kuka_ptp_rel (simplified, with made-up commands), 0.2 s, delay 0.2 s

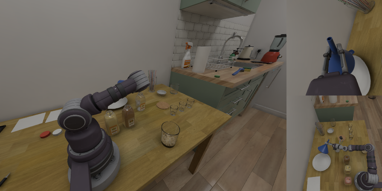R joints 8 69 59 101 -16 -23 -14, 305 325 932, 43 89 -18, 46 -38 -80, 17. Camera 47 -262 1155, 45 76 -47, 86 -51 0

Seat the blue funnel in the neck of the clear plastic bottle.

PTP_REL {A1 5.84, A2 2.80, A3 2.22, A4 4.04, A5 -2.49, A6 2.34, A7 10.64}
GRIP(0.0)
